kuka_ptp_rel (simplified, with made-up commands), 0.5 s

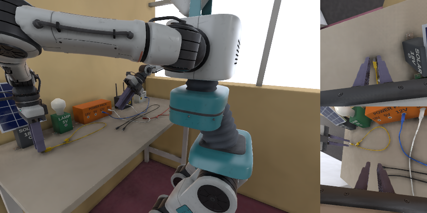R joints 90 38 -106 111 -93 30 76, 451 35 112, 17 69 -70, 0 -71 -70, 21. L joints 99 49 -122 75 -77 68 103, 530 380 31, 0 0 -100, 99 -16 0, 21. Torso joints 298. Base. Camera -94 585 352, 46 -84 -30, -87 -48 2

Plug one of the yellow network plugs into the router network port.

L: PTP_REL {A1 -2.20, A2 -0.52, A3 0.00, A4 -1.82, A5 -0.03, A6 -1.68, A7 -1.09}
